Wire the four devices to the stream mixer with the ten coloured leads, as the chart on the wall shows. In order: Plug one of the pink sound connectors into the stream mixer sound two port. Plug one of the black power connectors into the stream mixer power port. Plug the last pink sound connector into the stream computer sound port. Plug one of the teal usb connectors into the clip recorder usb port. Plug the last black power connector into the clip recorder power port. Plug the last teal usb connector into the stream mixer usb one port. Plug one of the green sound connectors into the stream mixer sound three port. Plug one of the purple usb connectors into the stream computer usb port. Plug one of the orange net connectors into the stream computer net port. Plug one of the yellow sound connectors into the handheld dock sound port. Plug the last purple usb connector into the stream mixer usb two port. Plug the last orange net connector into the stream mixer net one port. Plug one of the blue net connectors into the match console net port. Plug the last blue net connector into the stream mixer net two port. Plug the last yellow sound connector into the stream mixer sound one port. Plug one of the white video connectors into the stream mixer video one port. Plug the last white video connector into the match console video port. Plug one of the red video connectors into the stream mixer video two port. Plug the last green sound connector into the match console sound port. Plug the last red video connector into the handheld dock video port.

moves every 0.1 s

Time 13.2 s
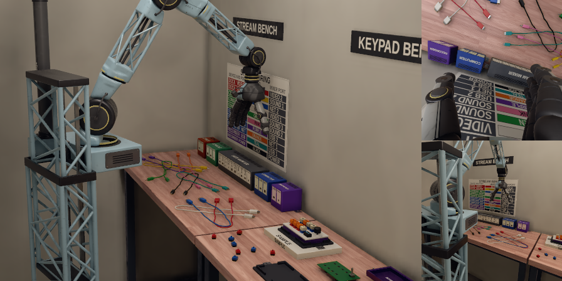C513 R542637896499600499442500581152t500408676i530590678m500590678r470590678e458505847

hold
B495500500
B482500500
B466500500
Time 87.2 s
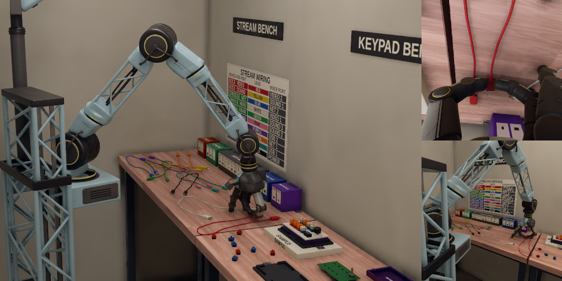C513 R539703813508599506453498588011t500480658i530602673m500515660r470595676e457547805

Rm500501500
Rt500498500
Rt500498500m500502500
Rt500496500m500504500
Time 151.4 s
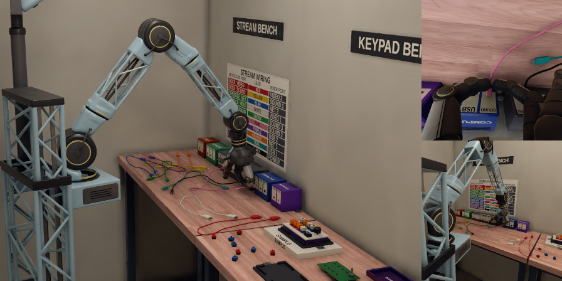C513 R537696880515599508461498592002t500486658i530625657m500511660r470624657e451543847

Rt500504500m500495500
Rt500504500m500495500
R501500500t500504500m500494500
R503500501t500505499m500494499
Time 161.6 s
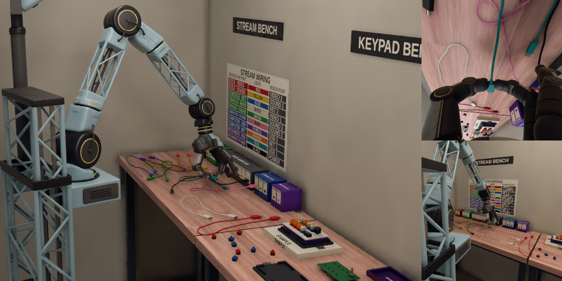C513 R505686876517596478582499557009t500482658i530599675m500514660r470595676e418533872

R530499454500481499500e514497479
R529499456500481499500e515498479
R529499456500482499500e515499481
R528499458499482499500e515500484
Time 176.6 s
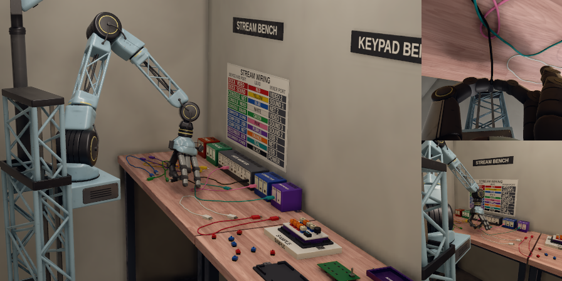C513 R469688885483596480558493419005t500484658i530606671m500513659r470606671e397543898

R526465505500476500500i500494504r500492504e496488484
R538478508499464500500e507496492
R541489509499461500500i500499501r500494503
R536494507499466500500i500501499r500494503
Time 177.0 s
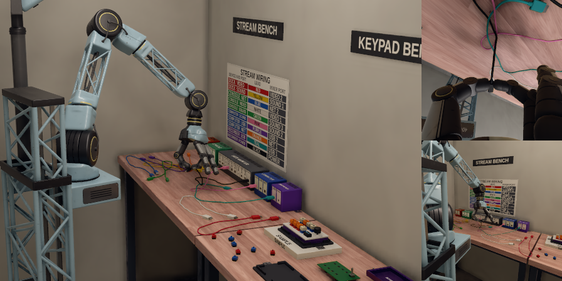C513 R483679887494596474588493454005t500484658i530603673m500513659r470598675e398539893

R526496505500475500500i500503498
R518498504500484499500i500504497r500497501
R508499502500492499500
R502499501
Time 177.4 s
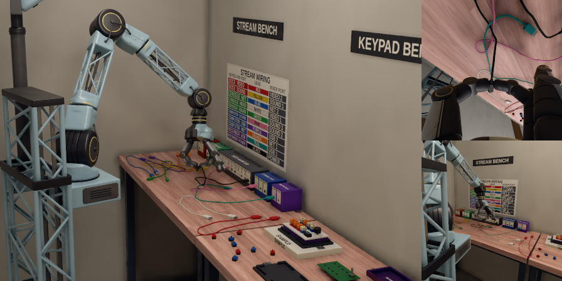C513 R490678889499596473596493473005t500484658i530601674m500513659r470594676e401539892

R500500500
hold
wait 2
R500500500500500502500
R500500496500500504500
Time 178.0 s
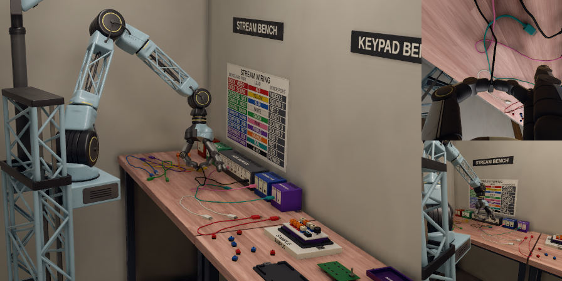C513 R490678889499596473596494473005t500484658i530602674m500513659r470594676e401539892

R500499481500495505500
R497498464500489505500
R494498450500484503500
R493499444499482501500
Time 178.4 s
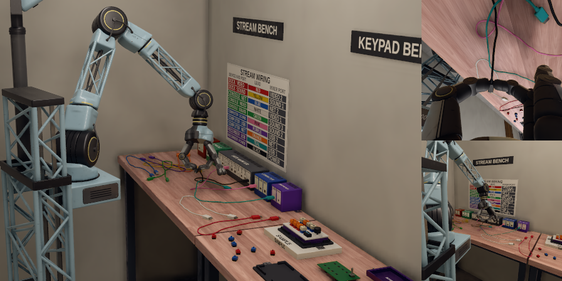C513 R488678876496596472599500486005t500484658i530602674m500513659r470594676e404536884

R493498441499480500500
R494498441499480500500
R493498440500480500500
R493498441500480499500
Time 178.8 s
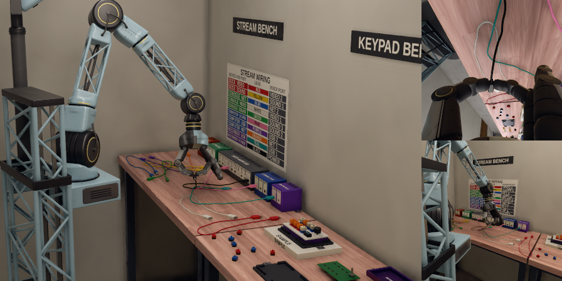C513 R486678852504596473599500515005t500484658i530602674m500513659r470594676e403527867

R493498441499480499500
R494498441499480499500
R494498441499480500500
R494498440499480500500
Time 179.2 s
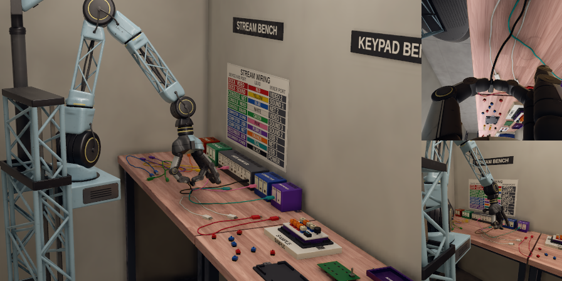C513 R483677828512596475590500543005t500484658i530602674m500513659r470594676e400522847

R495498443499481499500
R496499448499481499500
R501500460498482499500
R510501475498484500500
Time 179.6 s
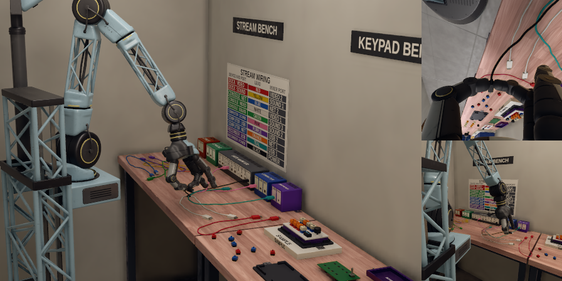C513 R481676807519596480575499566005t500484658i530602674m500513659r470594676e396520833

R515502486498485500500e514503509
R516503488499485500500e515503509
R515502488500485499500e514503504
R518503493500485499500e517503503
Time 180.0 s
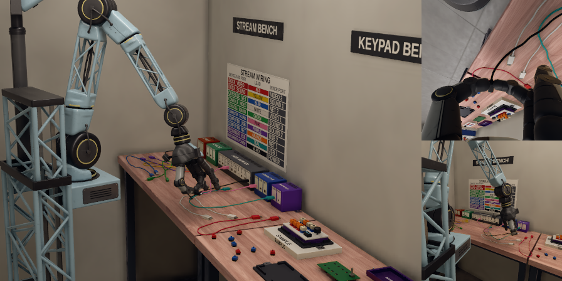C513 R487677801523596483559500580005t500484658i530602674m500513659r470594676e402521835

R524504503500484500500e521505506
R529506511499484500500e525507508
R532506515499483500500e525507505
R534506518500482499500e526507500
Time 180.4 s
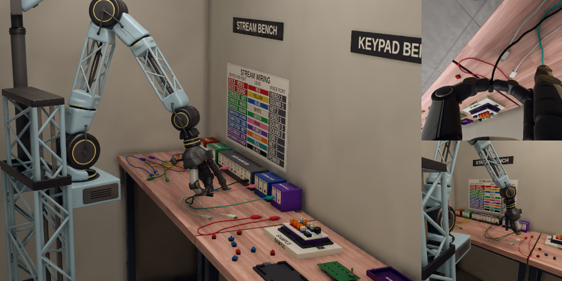C513 R498680804526596488540501592005t500484658i530602674m500513659r470594676e412523838

R536506519500482499500
R539506521500480499500
R544507524501478500500
R548508525501476500500
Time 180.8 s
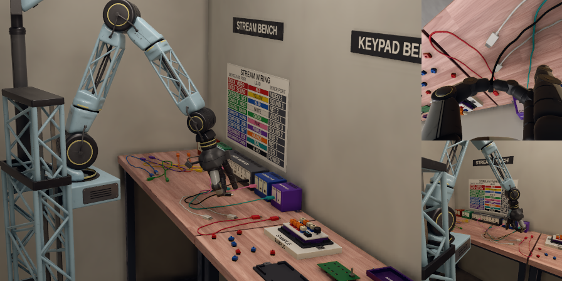C513 R514683813528596496512501599005t500484658i530602674m500513659r470594676e424527837

R550508527501475499500
R550508528500475499500
R551509527500476499500
R550513526501478499500e539521494
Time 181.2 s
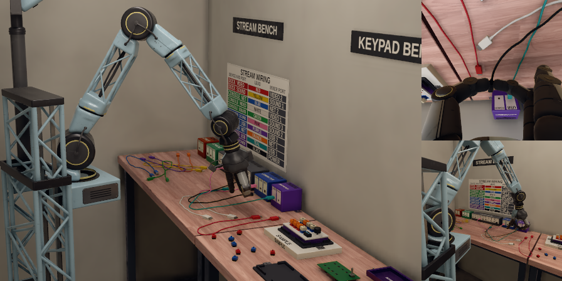C513 R535687824527596505478501597005t500484658i530602674m500513659r470594676e440534833

R544516521501484499500e537522496
R534517516501490499500
R523515511
R514511506
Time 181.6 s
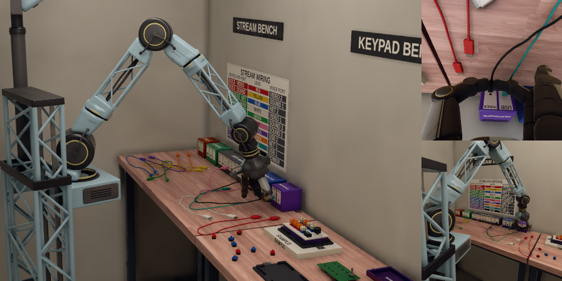C513 R550694831526596511462500592005t500484658i530602674m500513659r470594676e453542833

R506505502500500499500
hold
hold
hold
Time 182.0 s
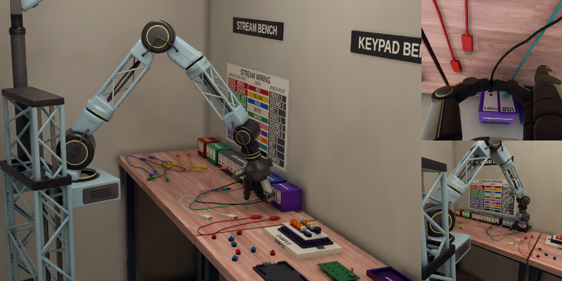C513 R552695831526596511462500592005t500484658i530602674m500513659r470594676e455544833

hold
R503500503
R507501505499500499500
R508503505
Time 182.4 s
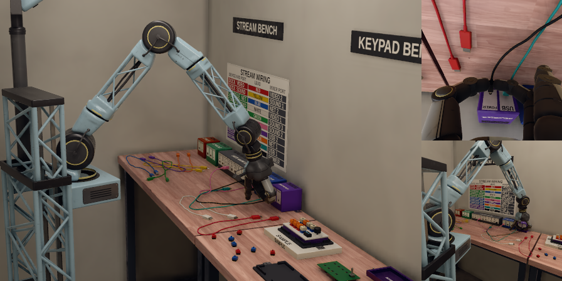C513 R554695833527596510462501592005t500484658i530602674m500513659r470594676e456544833

R506503504499499499500
R505501501
R504501501
R503501501
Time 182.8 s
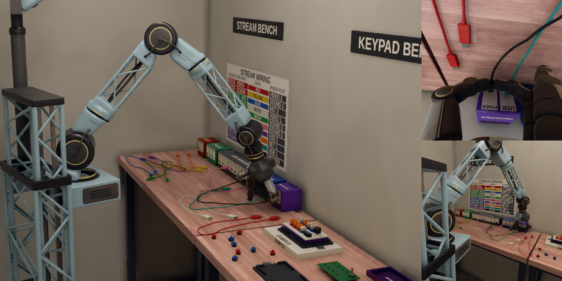C513 R556696834527596510461502592005t500484658i530602674m500513659r470594676e457545834

R502501501
R502500501
R503500501500499500500
R504500501
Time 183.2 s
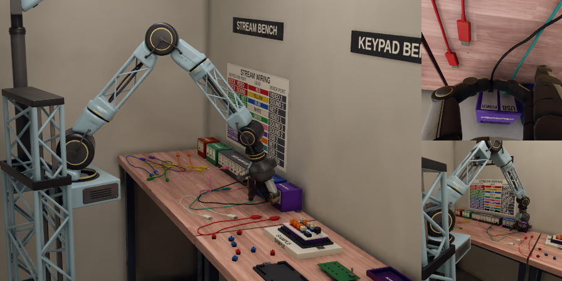C513 R556696834527596510461502592005t500484658i530602674m500513659r470594676e458546834

R504500501500498500500
R504500501
R505499501
R504499502500499500500
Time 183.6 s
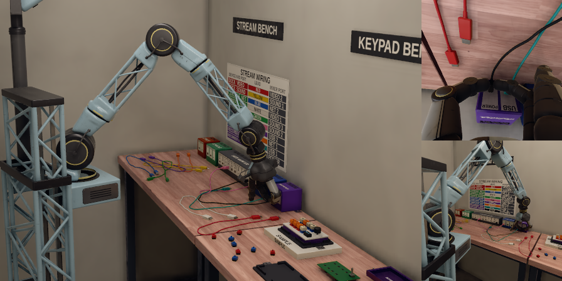C513 R557697834527596511459501591005t500484657i530602674m500513659r470595676e459546834

hold
hold
hold
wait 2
R501499501t500515491i500508495m500476485r500503499
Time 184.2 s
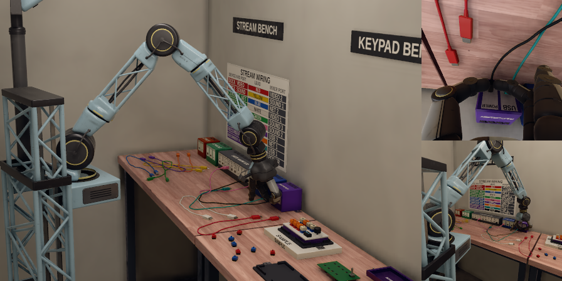C513 R557697834527596511458502591005t500484657i530602674m500513659r470595676e459547834

R500499501t500509495m500486492r500513493
Rt500501499i500515489m500498499r500523487
R500499501t500498500i500518486m500503500r500525484
Rt500498500r500517488
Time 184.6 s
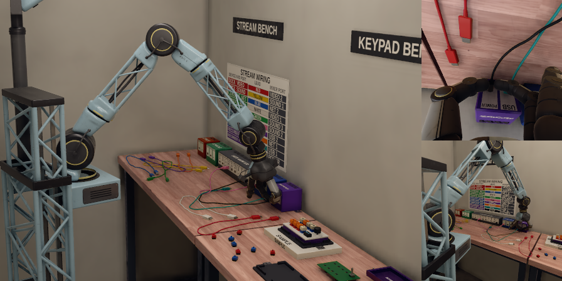C513 R557696834527596511458502591008t500483658i530617664m500515660r470619662e458546834

Rt500498500i500512490m500502500r500508493
R499500500499501501500i500505496m500502500r500504496
R498500500499501503500i500502498m500501500
R497500500499501503500m500499500
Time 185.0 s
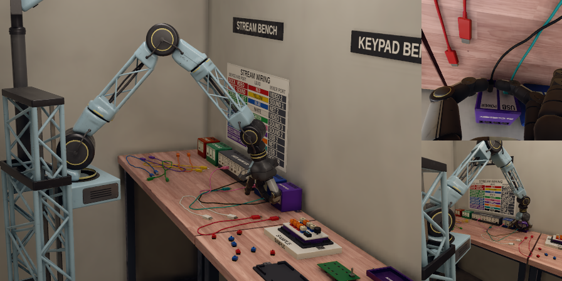C513 R557696834525596510459501591012t500482658i530624657m500517660r470624657e459547835

R498500500500501503500m500499500
R497500500500501504500t500501500
R497500500499501504500
R497500500499501504500
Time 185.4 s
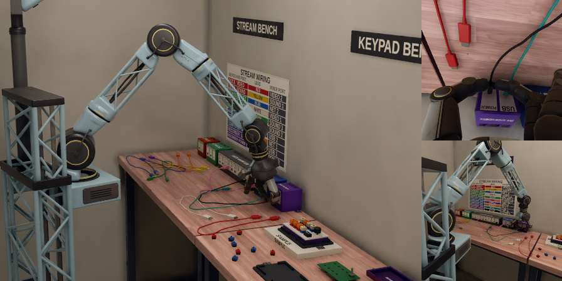C513 R556696834520598509460500592010t500482658i530625657m500516660r470624657e459547837

R498499501499500503500
R498500501500500503500
R498500500500501503500
hold
